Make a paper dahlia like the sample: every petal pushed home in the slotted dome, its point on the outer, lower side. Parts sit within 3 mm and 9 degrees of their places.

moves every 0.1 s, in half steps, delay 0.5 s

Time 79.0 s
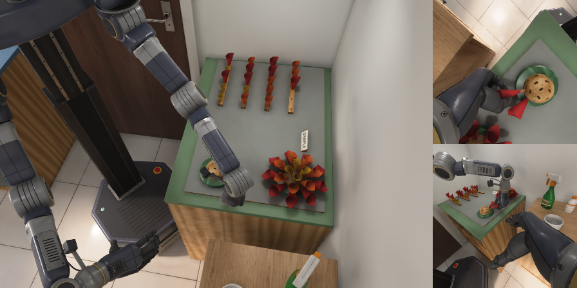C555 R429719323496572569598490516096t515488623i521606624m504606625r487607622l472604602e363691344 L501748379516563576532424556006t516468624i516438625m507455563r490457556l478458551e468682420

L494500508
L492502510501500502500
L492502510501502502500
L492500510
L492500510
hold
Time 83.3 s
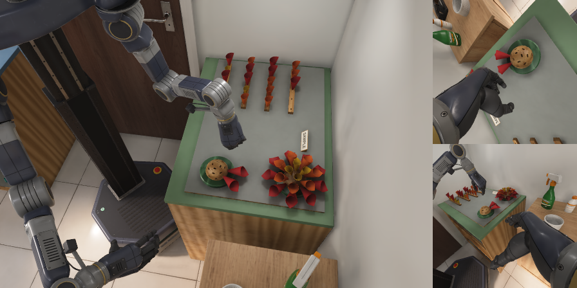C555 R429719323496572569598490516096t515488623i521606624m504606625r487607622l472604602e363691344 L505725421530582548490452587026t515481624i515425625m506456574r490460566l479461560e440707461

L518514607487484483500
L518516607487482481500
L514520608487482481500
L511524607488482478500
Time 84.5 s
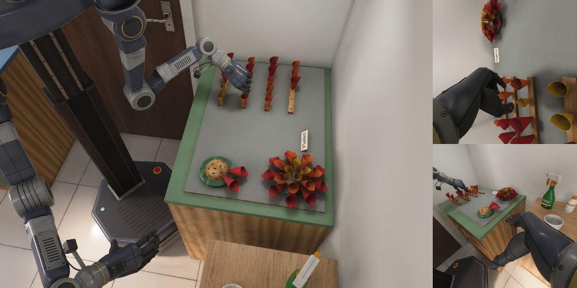C555 R429719323496572569598490516096t515488623i521606624m504606625r487607622l472604602e364691343 L516735488547579538445493583026t515481624i515425625m506456574r490460566l479461560e418708453

L511514520
L519514518
L518512514
L513510511
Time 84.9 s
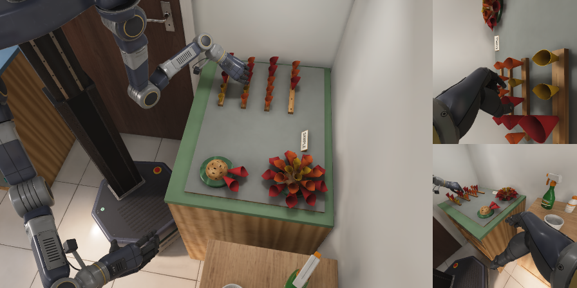C555 R429719323496572569598490516096t515488623i521606624m504606625r487607622l472604602e364691343 L515739502550578538441498581026t515481624i515425625m506456574r490460566l479461560e422709454

L508506506
L503502503
L501500502
hold
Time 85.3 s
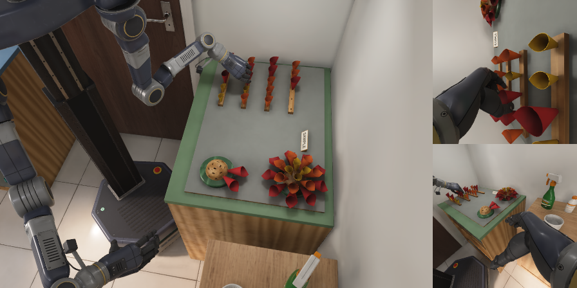C555 R429719323496572569598490516096t515488623i521606624m504606625r487607622l472604602e364691343 L518742506550578538441498581026t515481624i515425625m506456574r490460566l479461560e425709457

hold
hold
hold
hold
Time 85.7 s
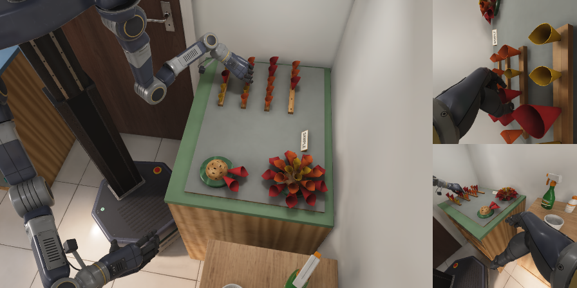C555 R429719323496572569598490516096t515488623i521606624m504606625r487607622l472604602e364691343 L520744508550578538441498581026t515481624i515425625m506456574r490460566l479461560e427709459

L498500499
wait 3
Lt500492500i500508500
L499498502t500488500i500511500
Lt500488500i500512500
Lt500499500i500502500
Lt501496498i501505498m500500499r500500499l500500498
Lt501493497i501508497m500500497r500500497l501500497
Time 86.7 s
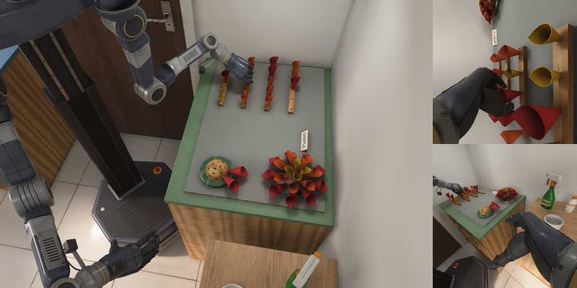C555 R429719323496572569598490516096t515488623i521606624m504606625r487607622l472604602e364691343 L520744507550578538441498581025t515481624i515425625m506456574r490460566l479461560e427709459

hold
Lt501491498i501508498m500500497r500500497l501499497
Lt500491499m500500497r500500497
Lm500500497l500500498
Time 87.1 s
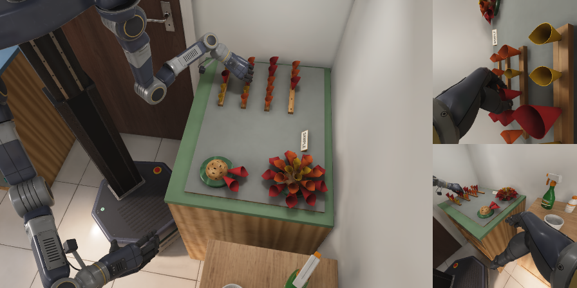C555 R429719323496572569598490516096t515488623i521606624m504606625r487607622l472604602e364691343 L520744507550578538441498581015t515475625i515432626m506456574r490460566l479461560e427709459

L498492501m500500497r500500497l500500498
L498478501
L500470500m500500497r500499497l500499498
L500472500
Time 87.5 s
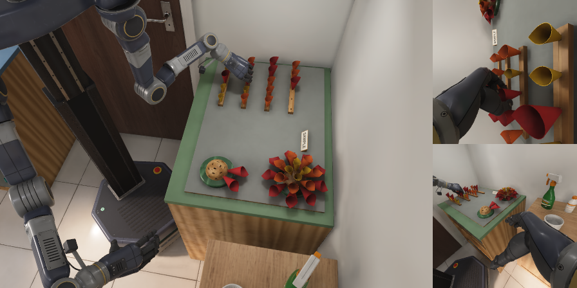C555 R430719323496572569598490516096t515488623i521606624m504606625r487607622l472604602e364691343 L520744507550578538441498581013t515473624i515434625m506456571r490460562l479460556e427709459

L507472496499498504500i501509498m500500497r500499498l500499498
L520470489494496510500
L529470476490496517500
L533474462488494524500t501492498m500499499r499499499l500499499e544492519
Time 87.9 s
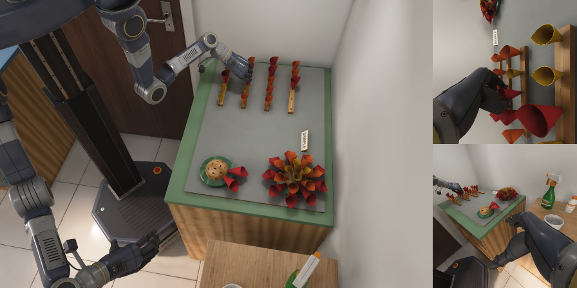C555 R430719323496572569598490516096t515488623i521606624m504606625r487607622l472604602e364691343 L520742507550578538441498581012t515472624i516434625m506456567r490460559l479460554e427709459

L534480448487492528500
L534488431488492532500
L527498421488492534500i500507499r500498499
L520506410490490534500
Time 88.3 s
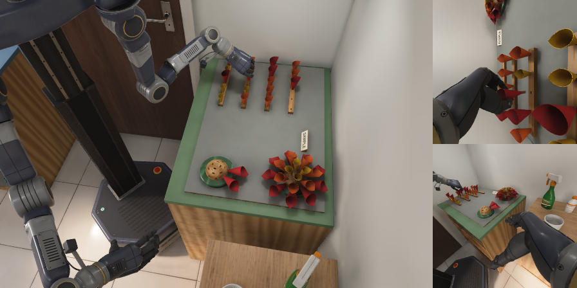C555 R429719323496572569598490516096t515488623i521606624m504606625r487607622l472604602e364691343 L522735506547580537440498580011t515472624i516435625m506456564r490459557l478459552e430708461

L514514403493490535500
L507518399495488536500t501491498i501509498
L500520397497488536500
L495522396498488533500
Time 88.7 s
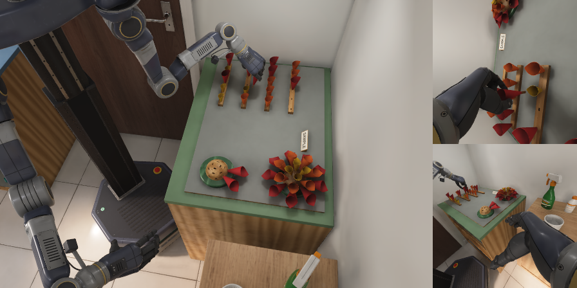C555 R430719323496572569598490516096t515488623i521606624m504606625r487607622l472604602e364690343 L529732494527591531437492577011t515471624i516436625m506455563r490458556l478458551e439706465

L492522399500486533500
L487522402503484534500
L481522406503484534500
L480520410502484532500
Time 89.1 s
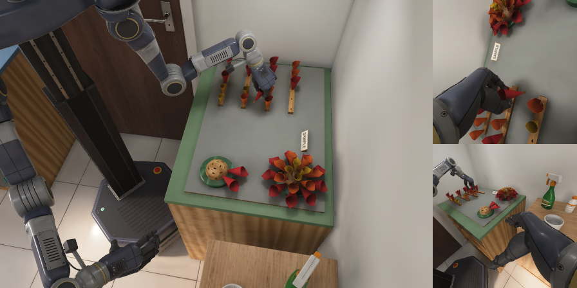C555 R430719323496572569598490516096t515488623i521606624m504606625r487607622l472604602e364691343 L532735473499596527435479573010t515471624i515436625m506455563r490457556l478458551e448704465

L478516417504484532500
L477514421504484532500
L477512428504482532500
L474510434506482530500
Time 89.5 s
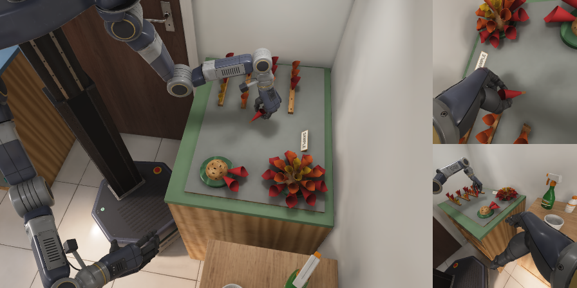C555 R430719323496572569598490516096t515488623i521606624m504606625r487607622l472604602e363691344 L530740450470592526436461566009t515470624i515436625m506455563r490457556l478458551e456701461

L472508441505484528500
L472506447504486524500
L471504454503488518500
L469504463501490512500
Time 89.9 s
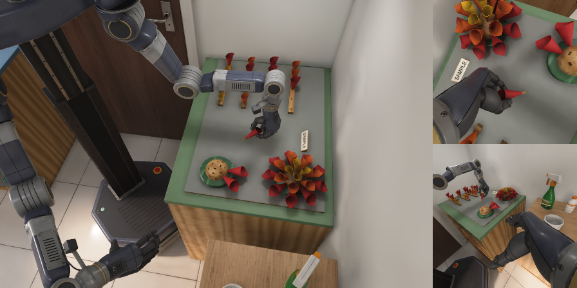C555 R430719323496572569598490516096t515488623i521606624m504606625r487607622l472604602e363691344 L525744431445580524441443557009t515470624i515436625m506455563r490457556l478458551e465697454

L473504474500494508500
L478504485
L484502494500500500500
L491500498
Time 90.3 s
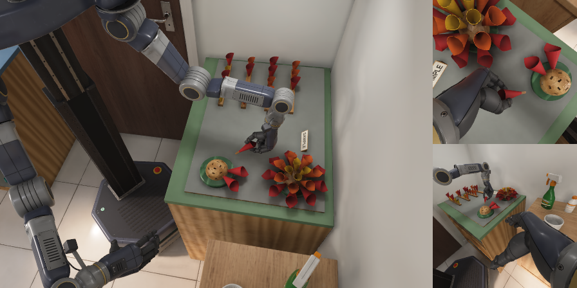C555 R430719323496572569598490516096t515488623i521606624m504606625r487607622l472604602e363691344 L518746417426565519449428547009t515470624i515436625m506455563r490457556l478458551e471691447

L496500499
L496500499
hold
hold
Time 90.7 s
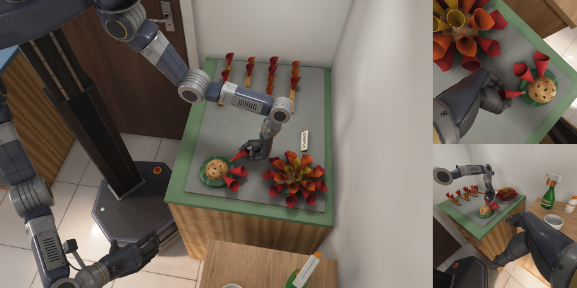C555 R429719323496572569598490516096t515488623i521606624m504606625r487607622l472604602e363691344 L513747410421560516452425545009t515470624i515437625m506455563r490457556l478458551e470692444

hold
hold
L496498501502498499500
L496498499502496499500
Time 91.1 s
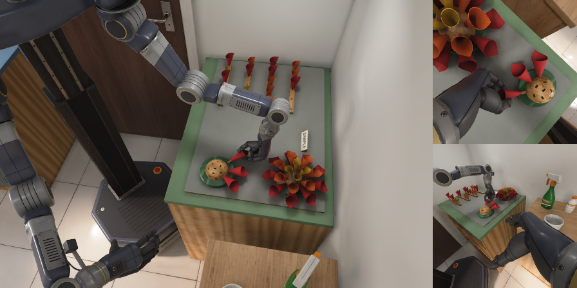C555 R430719323496572569598490516096t515488623i521606624m504606625r487607622l472604602e363691344 L511747410421560516452425545009t515470624i515437625m506455563r490457556l478458551e468693444

L495498497502496499500
L495498497502496499500
L495498497
L493500498
hold
L494498500
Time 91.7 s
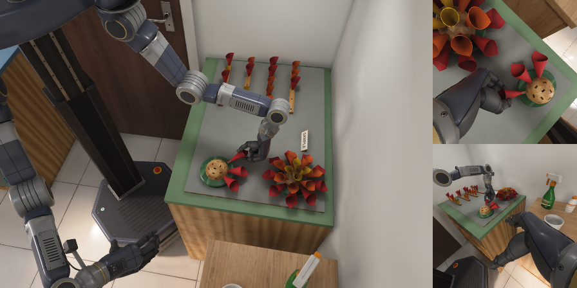C555 R430719323496572569598490516096t515488623i521606624m504606625r487607622l472604602e363691344 L511747409421560515451424543009t515470624i515437625m506455563r490457556l478458551e468693444

L496498499
hold
hold
hold
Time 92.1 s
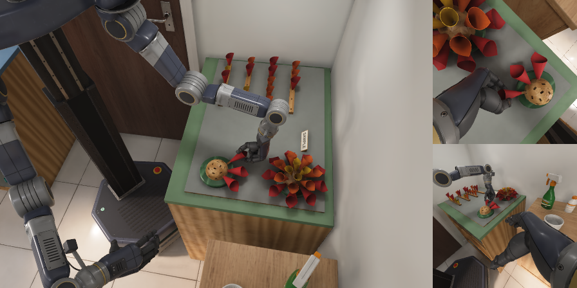C555 R430719323496572569598490516096t515488623i521606624m504606625r487607622l472604602e363691344 L510747409421560514450424542009t515470624i515437625m506455563r490457556l478458551e467693444

Lt500493498
L498500501499500498500
L496500499
L491500498
L489500497
L489502497498500499500
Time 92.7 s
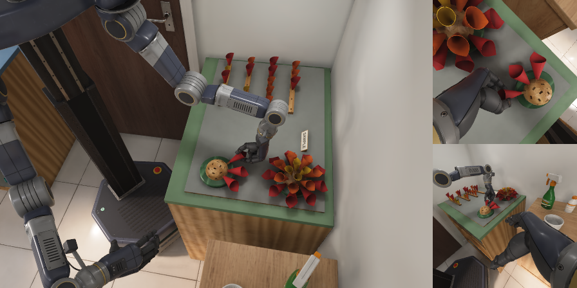C555 R430719323496572569598490516096t515488623i521606624m504606625r487607622l472604602e363691344 L510747408421560514450424542009t515470624i515437625m506455563r490457556l478458551e467694444

L489502497
L489500497500500500500
L491500496
hold
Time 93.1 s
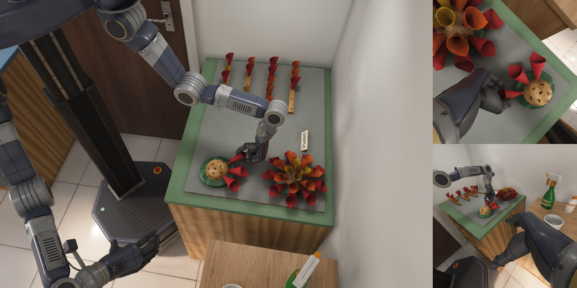C555 R430719323496572569598490516096t515488623i521606624m504606625r487607622l472604602e363691344 L509748408422560514449425542009t515470624i515437625m506455563r490457556l478458551e466694444

L496500501
hold
hold
Lt501495499i501507498
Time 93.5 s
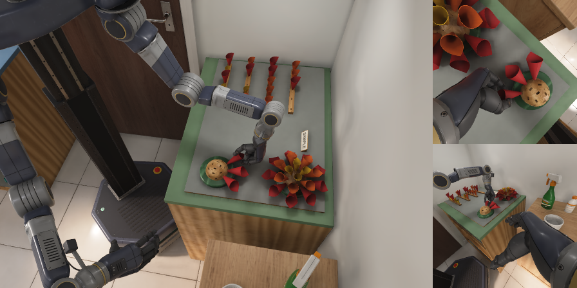C555 R429719323496572569598490516096t515488623i521606624m504606625r487607622l472604602e363691344 L507748407422561514449425542009t515470624i515437625m506455563r490457556l478458551e464696444

Lt500498500i500502500
Lt500501500i500499500
Lt500502500i500498500
Lt500503500i500497500
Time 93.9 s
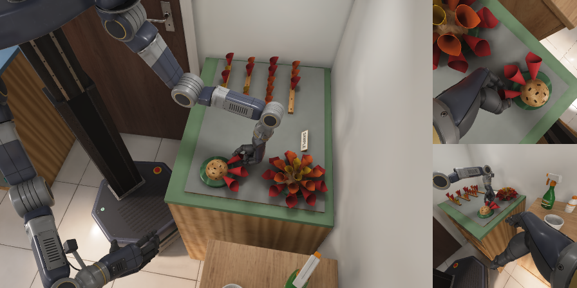C555 R430719323496572569598490516096t515488623i521606624m504606625r487607622l472604602e363691344 L507749407422561514449425542008t514470624i515437625m506455563r490457556l478458551e464696444

Lt500504500i500496500
Lt501509500i500491500m500502503r500502504l501502503
Lm500502507l501503504
Lm500501509r500502507l500501504
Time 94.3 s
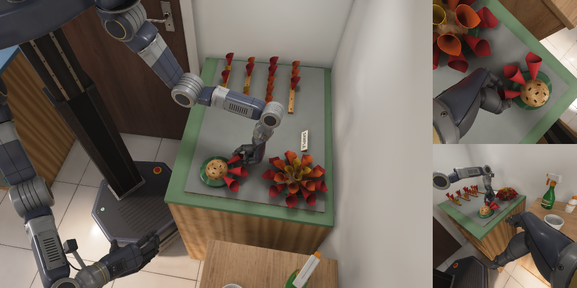C555 R430719323496572569598490516096t515488623i521606624m504606625r487607622l472604602e363691344 L507749407422561514449425542010t514470624i515436626m506455563r490457556l478458551e464696444

Lr500500504l500501502
L500496500m500499504r500500502l500500502
L507488494r500500502
L512480491m500500502r500500502l500500502
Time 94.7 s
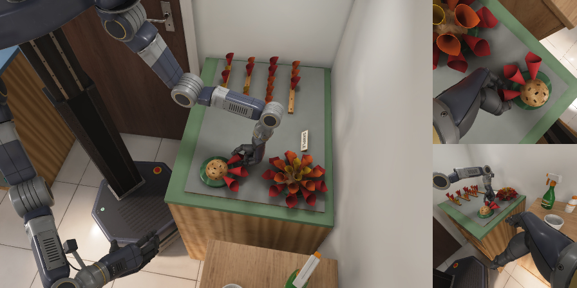C555 R429719323496572569598490516096t515488623i521606624m504606625r487607622l472604602e363691344 L507749407422561514449425542017t514476624i515430625m506456564r490457556l478458551e464696444

L515474488m500500501r500500502
L518474489r500500502l501500502
L517478502501502496500
L517482518504504493500r500501501
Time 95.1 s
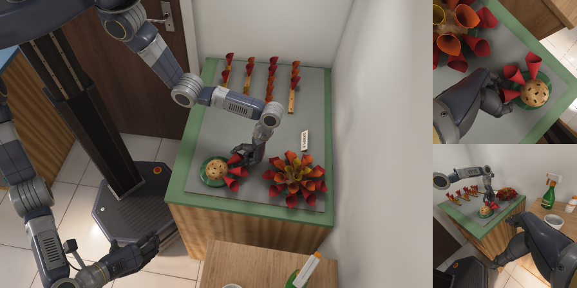C555 R429719323496572569598490516096t515488623i521606624m504606625r487607622l472604602e363691344 L507748406422561514449425542025t515481624i515425625m506457573r490459562l478460556e465695443

L522482536509508487500l500500501
L529480546511510480500
L534480557514514476500
L538480565516518473500e504504530
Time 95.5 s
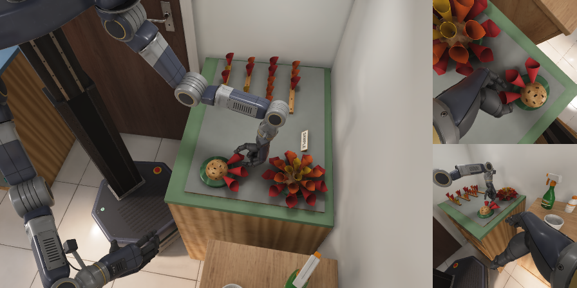C555 R430719323496572569598490516096t515488623i521606624m504606625r487607622l472604602e363691344 L511743404422561514449425542025t515481624i515425625m506457574r490459565l478460558e468692442

L539482570516518473500
L541486576516518473500
L542486582516520473500
L545488585515522471500
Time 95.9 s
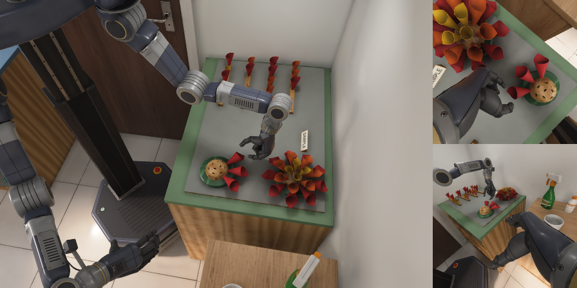C555 R430719323496572569598490516096t515488623i521606624m504606625r487607622l472604602e363691344 L516740411429567522444428541025t515481624i515425625m506457574r490460566l479460559e469692444

L546492587513522472500
L544494590512522474500
L544498590511522472500
L544500590509522473500
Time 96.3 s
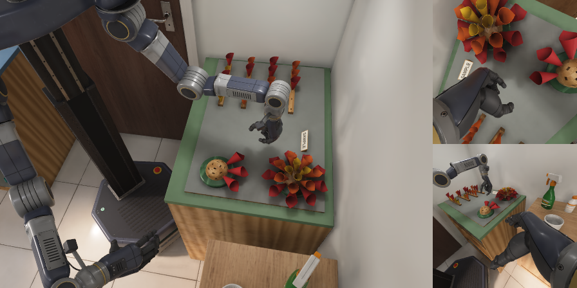C555 R430719323496572569598490516096t515488623i521606624m504606625r487607622l472604602e363691344 L526737427448576538435435540025t515481624i515425625m506457574r490460566l478460559e468694451

L542502590507524473500
L540504589507524471500
L536506583504524470500
L533508578501526471500
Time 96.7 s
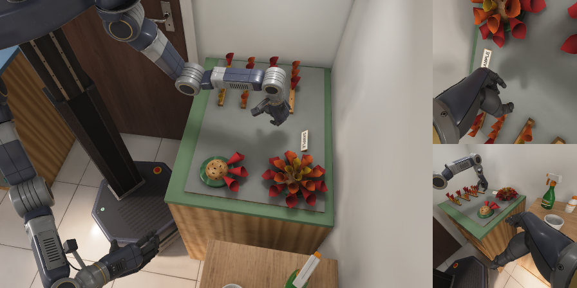C555 R430719323496572569598490516096t515488623i521606624m504606625r487607622l472604602e363691344 L538735447472580553430445545025t515481624i515425625m506457574r490460566l478460559e465697458

L531508570499526471500
L527508565496524470500
L521508557494524470500
L519508549494522470500
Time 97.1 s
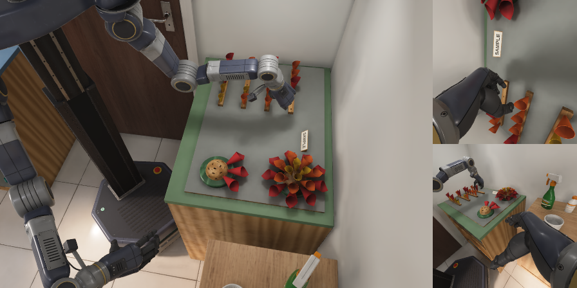C555 R430719323496572569598490516096t515488623i521606624m504606625r487607622l472604602e363691344 L549736467499579561428457555025t515481624i515425625m506457574r490460566l478460559e459700465

L515508540495520472500
L511504532493518475500
L507502525494516479500
L507502519495512481500
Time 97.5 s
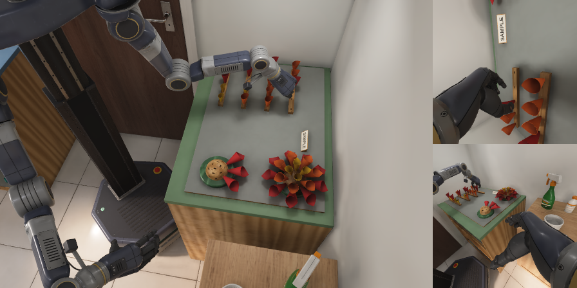C555 R430719323496572569598490516096t515488623i521606624m504606625r487607622l472604602e363691344 L557738483527577558432473568025t515481624i515425625m506457574r490460566l478460559e452702469

L508504514496508486500
L509506512498504492500
L514510515499502496500
L519514516
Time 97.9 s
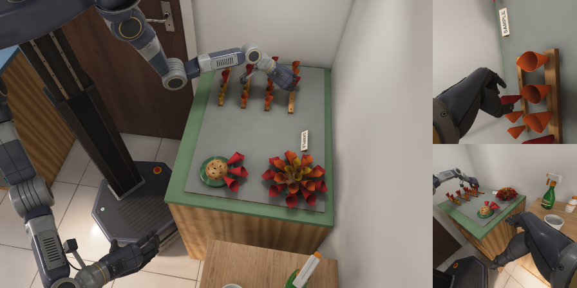C555 R430719323496572569598490516096t515488623i521606624m504606625r487607622l472604602e363691344 L562739492551571548439490579025t515481624i515425625m506457574r490460566l478460559e448703472

L518512514e519488518
L513508509
L506504507
L502502501
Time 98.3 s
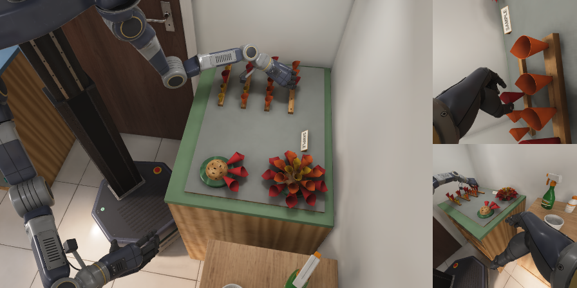C555 R430719323496572569598490516096t515488623i521606624m504606625r487607622l472604602e364691343 L565741496561567543444498583025t515481624i515425625m506457574r490460566l478460559e448702474

hold
L498498501
hold
hold
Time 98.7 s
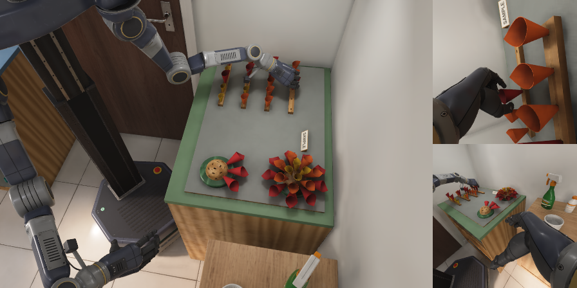C555 R430719323496572569598490516096t515488623i521606624m504606625r487607622l472604602e364691343 L569744499561567543444498583025t515481624i515425625m506457574r490460566l478460559e452700477

hold
hold
Le497496513
Le495494520
Lt500494500i500507500
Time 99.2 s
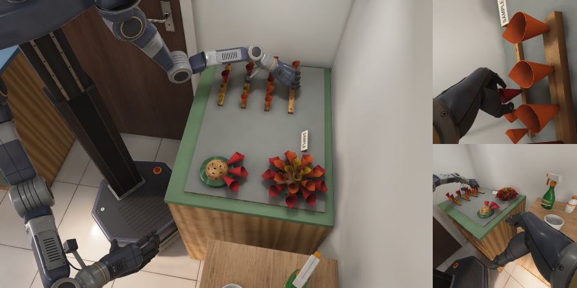C555 R430719323496572569598490516096t515488623i521606624m504606625r487607622l472604602e364691343 L569744499561567543444498583025t515481624i515425625m506457574r490460566l478460559e452700477

L498494501t500489500i500512500
Lt500489500i500512500
Lt500491501i500506500
Lt501499499i501504498
Lt501495498i501508497m500500497r500499498l501500498
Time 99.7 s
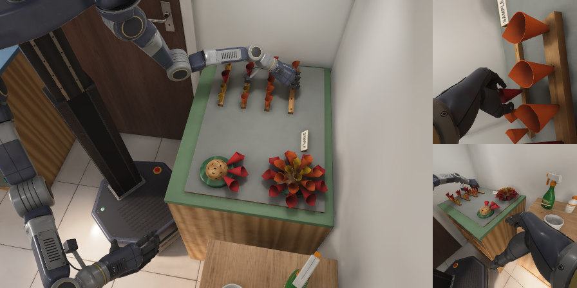C555 R430719323496572569598490516096t515488623i521606624m504606625r487607622l472604602e364691343 L569744499561567543444498583025t515481624i515425625m506457574r490460566l478460559e452699480

L498492501t501493497i501510497r500500497
L498480501t501490497m500500497r500500497l501500497
L498470501m500500497r500500497
L496470499498498501500t500491498m500500497r500500497l500500498
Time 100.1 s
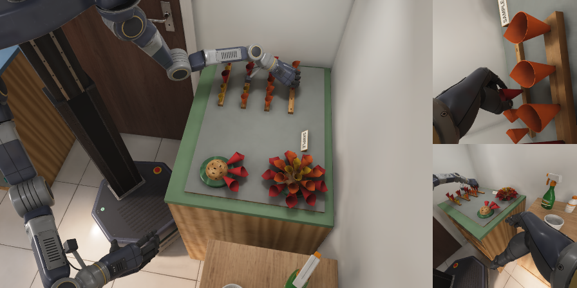C555 R430719323496572569598490516096t515488623i521606624m504606625r487607622l472604602e364691343 L569743499561567543444498583014t515474625i515432626m506457574r490460566l478460559e452699480

L495472497496494501500m500500497r500500497l500500498
L494474493492488502500
L491476488486482504500i501508498m500500497r500499497l500499498
L488476485483476505500
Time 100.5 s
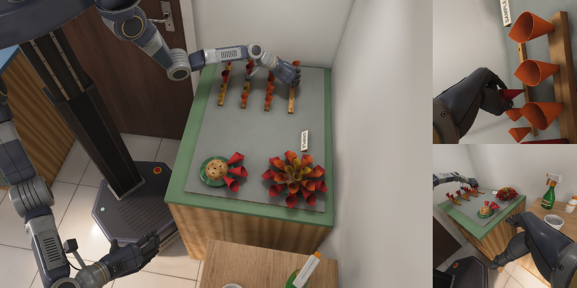C555 R430719323496572569598490516096t515488623i521606624m504606625r487607622l472604602e364691343 L570741499561567543444498583013t515474624i515435625m506456571r490460563l479460557e452699480

L483476484481472507500m500500497r500499498l500499498
L481474484479472508500
L479476485479470506500m500499498r499499498l500499498
L477480483479470506500
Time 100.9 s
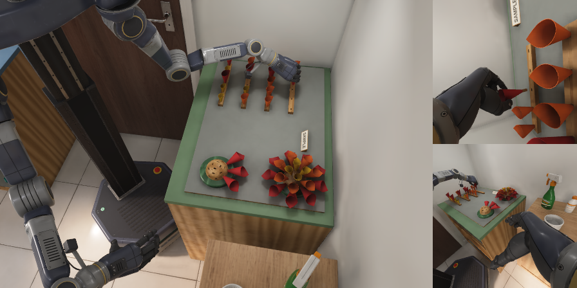C555 R430719323496572569598490516096t515488623i521606624m504606625r487607622l472604602e364691343 L569735498557569543439501579012t515473624i515435625m507456568r490460560l479460554e451700479

L475480482477470508500
L472480479477470508500m500499499r500498499
L467482478477472508500
L463484477477472508500
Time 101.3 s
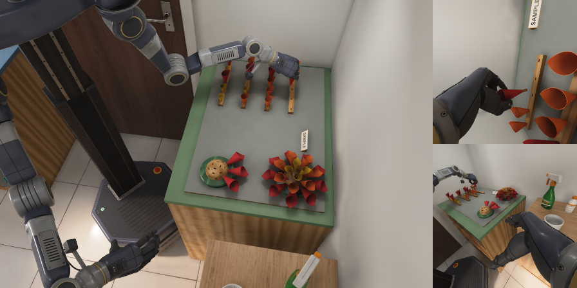C555 R430719323496572569598490516096t515488623i521606624m504606625r487607622l472604602e364691343 L565731494545578543424509564011t515472624i515436625m507456564r490459558l478459552e449702476

L462482475479470508500
L458486474479470508500
L456486472477472508500
L453488471478472510500
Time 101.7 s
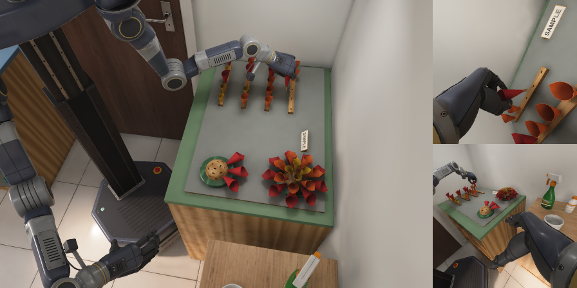C555 R430719323496572569598490516096t515488623i521606624m504606625r487607622l472604602e363691344 L559727490531587537411513543011t515472623i515436625m507455563r490457556l478458551e447703471

L449490470478472510500
L446494467478472510500
L443496465478472510500
L441496464478470510500
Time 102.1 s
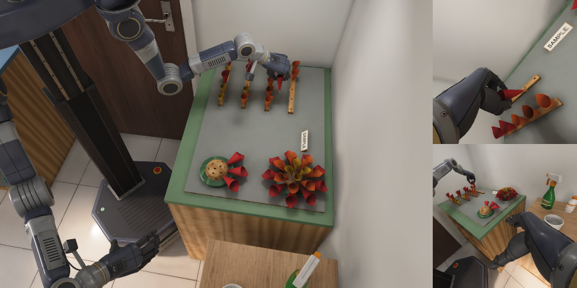C555 R430719323496572569598490516096t515488623i521606624m504606625r487607622l472604602e363691344 L550724483519594528403513520011t515472623i515437625m507454563r490457556l478458551e444705467

L438498462478472510500
L436502463478472510500
L436504461476472510500
L434506460478472510500
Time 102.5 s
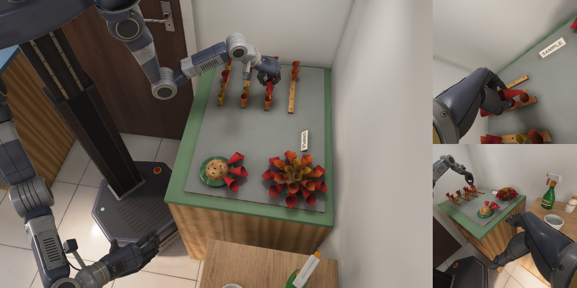C555 R430719323496572569598490516096t515488623i521606624m504606625r487607622l472604602e363691344 L537723475506599512400507494011t515472623i515437625m507454563r490457556l478458551e438707463

L433508458478472512500
L433510456478472512500
L431512456478472512500
L431516456478472512500
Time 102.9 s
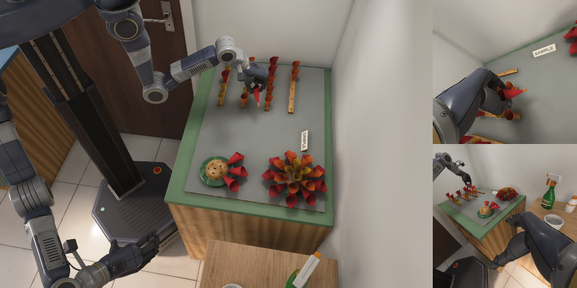C555 R429719323496572569598490516096t515488623i521606624m504606625r487607622l472604602e363691344 L525723467499600497403499475011t515471623i515437625m507454563r490457556l478458551e432708460

L433518456478472512500
L432518454478474512500
L433520456478472512500e443488486
L434522455479472514500e442484484
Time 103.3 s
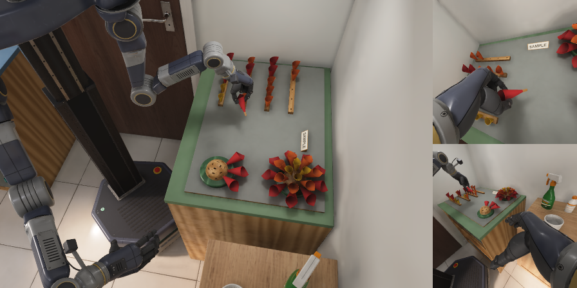C555 R429719323496572569598490516096t515488623i521606624m504606625r487607622l472604602e364691343 L510725456494598480411485456011t515471623i515437625m507454563r490457556l478458551e422709457

L438522454479472514500e443482488
L441524456478472512500t502493499i501506499e444478492
L443524457478472512500e444478490
L446524458479472514500
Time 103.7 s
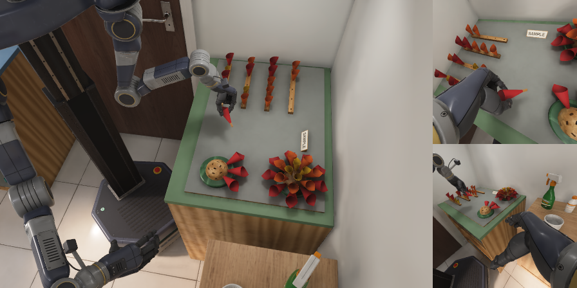C555 R429719323496572569598490516096t515488623i521606624m504606625r487607622l472604602e364691343 L495729445492592462424470442010t515471623i515437625m507454563r490457556l478458551e409707456

L450526459481472513500t501493498i501508498
L453526463481472513500
L457524464481472513500e457468470
L462524465482472511500e462468467
